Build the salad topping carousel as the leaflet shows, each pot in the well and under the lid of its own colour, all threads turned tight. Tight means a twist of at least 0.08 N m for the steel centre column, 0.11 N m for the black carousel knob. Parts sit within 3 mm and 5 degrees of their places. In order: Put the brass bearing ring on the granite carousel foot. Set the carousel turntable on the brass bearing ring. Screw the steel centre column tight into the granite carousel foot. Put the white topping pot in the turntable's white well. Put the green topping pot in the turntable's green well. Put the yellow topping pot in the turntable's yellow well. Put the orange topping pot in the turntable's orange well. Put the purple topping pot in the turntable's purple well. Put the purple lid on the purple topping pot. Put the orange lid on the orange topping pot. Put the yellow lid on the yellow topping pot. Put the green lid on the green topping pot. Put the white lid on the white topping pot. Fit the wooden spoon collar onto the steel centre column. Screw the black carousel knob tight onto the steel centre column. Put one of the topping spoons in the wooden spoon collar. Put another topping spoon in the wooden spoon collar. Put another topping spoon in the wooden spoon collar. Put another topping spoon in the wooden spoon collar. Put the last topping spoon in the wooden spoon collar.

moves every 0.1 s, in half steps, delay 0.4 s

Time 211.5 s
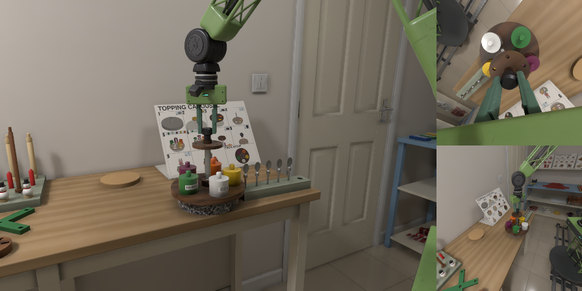C513 R491546458500600500401500515030e563407407

R499500501501582501500
R499500501501580501500
R499500501501580501500
R499500501500582500500
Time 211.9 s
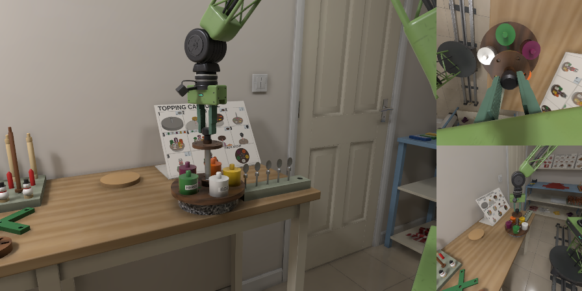C513 R491546458500600500427501569030e563407407

R500500500500582500500
R500500500501580501500
R500500500500580500500
R499500501500558500500
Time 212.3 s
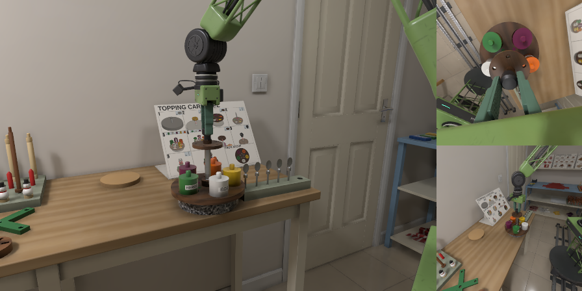C513 R491546458500600500479500598030e563407407

hold
hold
R500500500500500500510
hold
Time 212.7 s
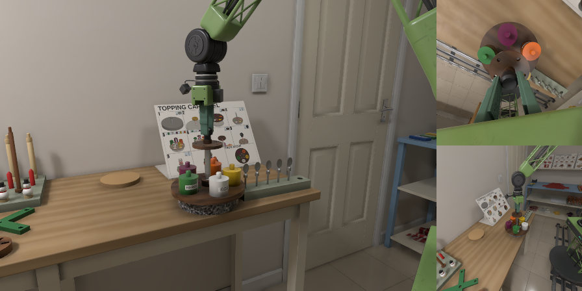C513 R491546458500600500537500593030e563407407

hold
hold
hold
R500500500500476500500
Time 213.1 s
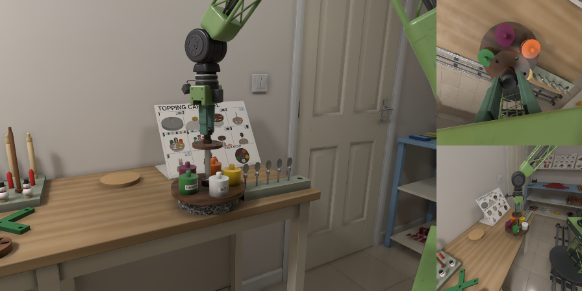C513 R491546458500600500541500591033e563407407

R500500500500444500500
R500500500501424501500
R500500500501418501500
R500498500500418500500
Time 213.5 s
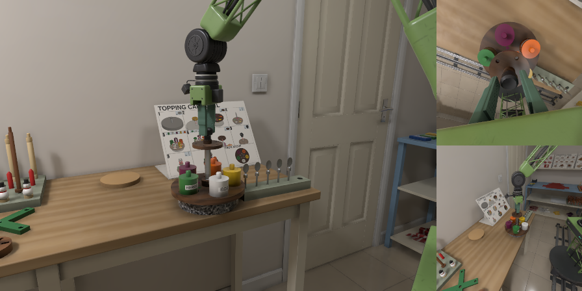C513 R491546458500600500540500592040e563407407

R500500500499420499500
R500500500500420500500
R500500500500418500500
R500500500500418500500
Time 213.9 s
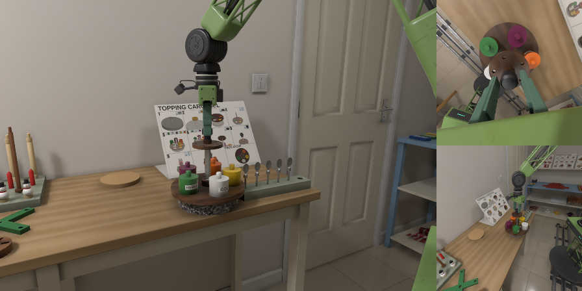C513 R491546458500600500485500599040e563407407

R500500500500420500500
R500500500500420500500
R500500500500418500500
R500500500500418500500
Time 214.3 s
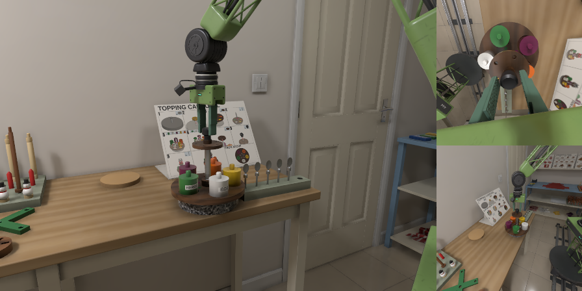C513 R491546458500600500431500573040e563407407

R500500500500420500500
R500500500500420500500
R500500500500418500500
R500500500500418500500
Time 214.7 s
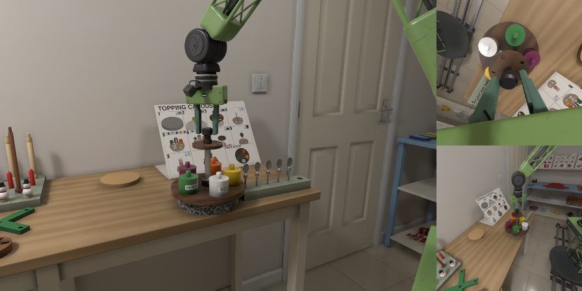C513 R491546458500600500402500521040e563407407

R500500500500420500500
R500500500500420500500
R500500500500418500500
R500500500500418500500
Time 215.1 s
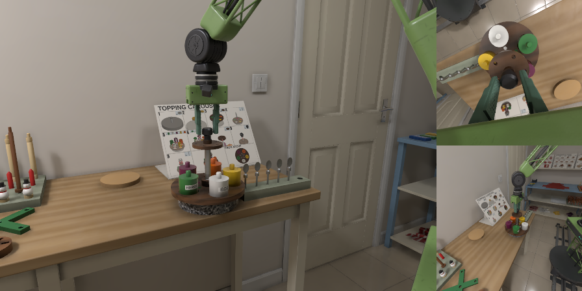C513 R491546458500600500408500461040e563407407

R500500500500420500500
R500500500500420500500
R500500500500418500500
R500500500500418500500
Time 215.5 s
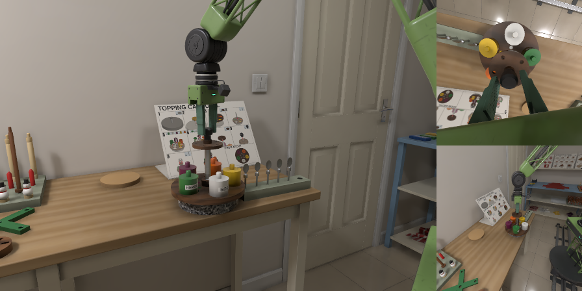C513 R491546458500600500446500416040e563407407

R500498500500420500500
R500500500500420500500
R500502500500418500500
R500500500500418500500
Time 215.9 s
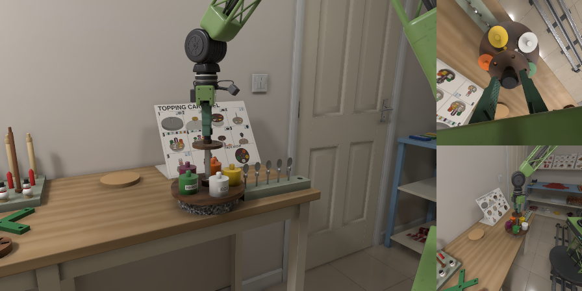C513 R491546458500600500503500400040e563407407

R500500500500420500500
R500500500500420500500
R500500500500418500500
R500500500500418500500
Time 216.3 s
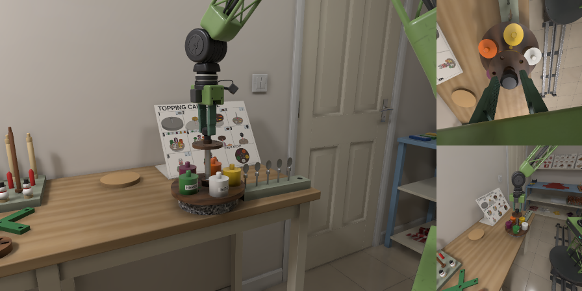C513 R491546458500600500560500420040e563407407

R500500500501420501500
R500500500501420501500
R500500500500418500500
R500500500499418499500
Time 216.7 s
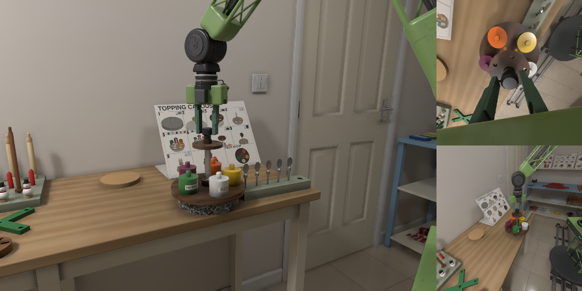C513 R491546458500600500595500468040e563407407

R500500500500420500500
R500500500500420500500
R500500500500442500500
hold
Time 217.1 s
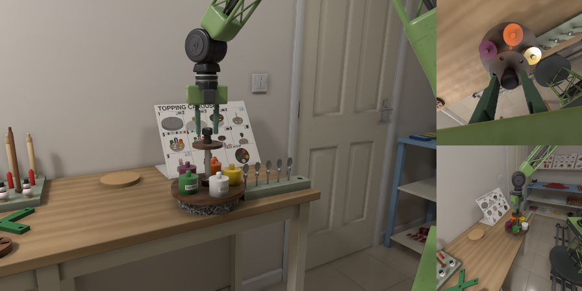C513 R491546458500600500596500528040e563407407

R500500500500496500500
R500498500500500500460
R500500500
hold
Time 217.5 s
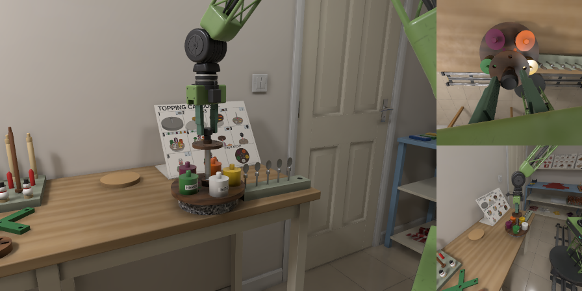C513 R491546458500600500573500569040e563407407

hold
hold
hold
hold
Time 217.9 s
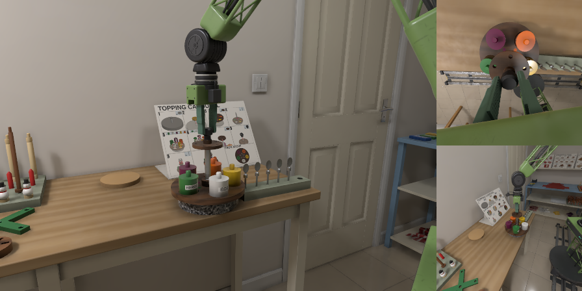C513 R491546458500600500572500569031e563407407

R500500500500524500500
R500500500500558500500
R500500500500576500500
R499500499500580500500
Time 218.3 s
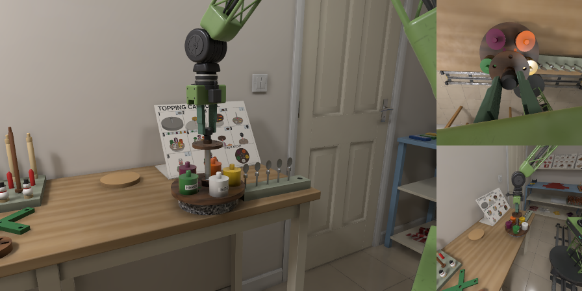C513 R491546458500600500572500569030e563407407

R499500499500582500500
R499500499500582500500
R499500499500582500500
R499500499500580500500
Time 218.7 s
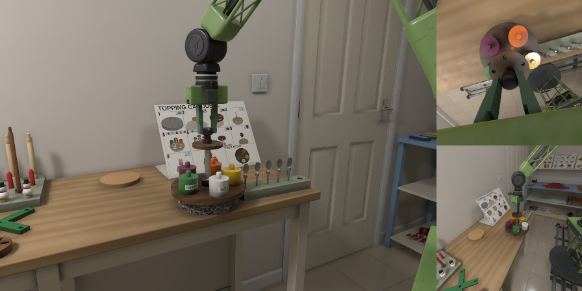C513 R491546458500600500594500533030e563407407

R499500499500580500500
R499500499500582500500
R499500499500582500500
R499500499500582500500
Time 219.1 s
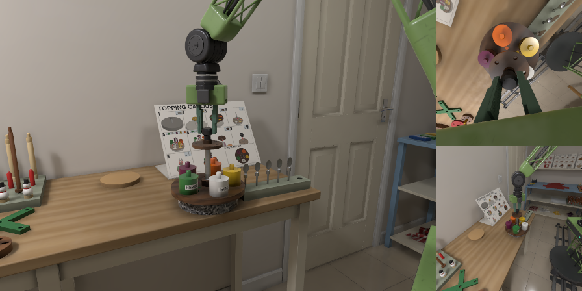C513 R492546458500600500596500473030e563407407

R497500500500582500500
R497500500500582500500
R497500500500580500500
R497500500500580500500
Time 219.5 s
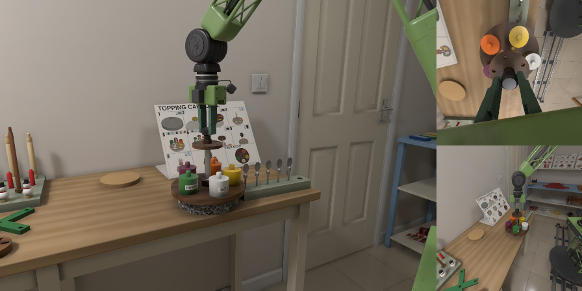C513 R492546458500600500564500423030e563407407

R497500500500582500500
R497500500500582500500
R497500500500582500500
R497500500500580500500
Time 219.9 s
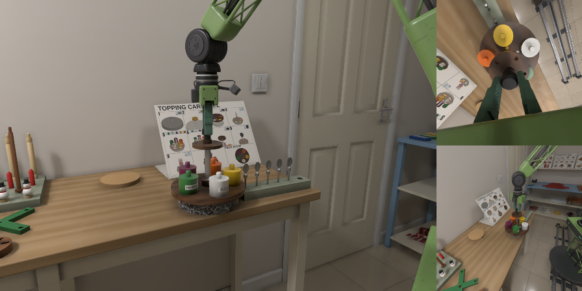C513 R492546458500600500509500400030e563407407

R497500500500580500500
R497500500500582500500
R497500500500582500500
R499500501500582500500
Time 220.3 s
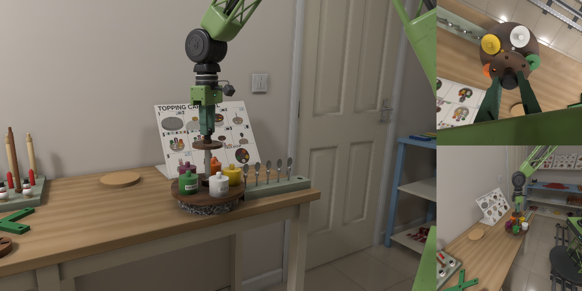C513 R492546458500600500450500413030e563407407

R499500501500582500500
R499500501500580500500
R499500501500580500500
R499500501500582500500
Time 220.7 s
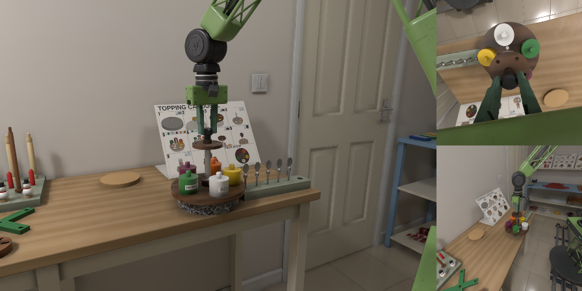C513 R492546458500600500410500457030e563407407

R499500501500582500500
R499500501500582500500
R499500501500582500500
R499500501500582500500
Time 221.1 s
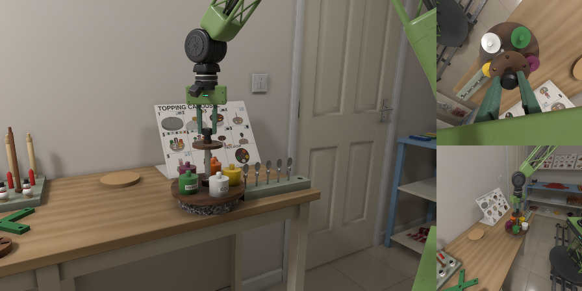C513 R491546458500600500401500516030e563407407

R499500501500582500500
R499500501500584500500
R500500500500584500500
R500500500500584500500
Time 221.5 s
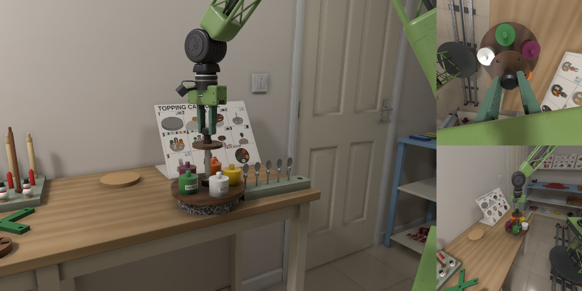C513 R491546458500600500428500569030e563407407

R500500500500586500500
R501500501500584500500
R500500500500558500500
R500500500
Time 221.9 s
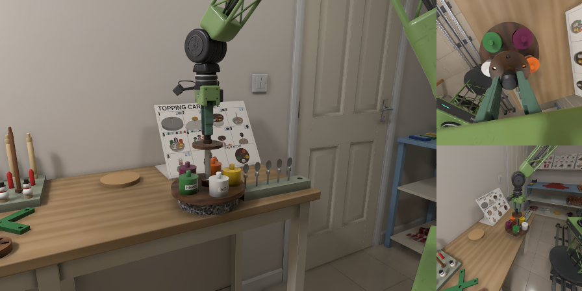C513 R491546458500600500478500598030e563407407

hold
R500500500500504500500
R500500500500504500510
hold
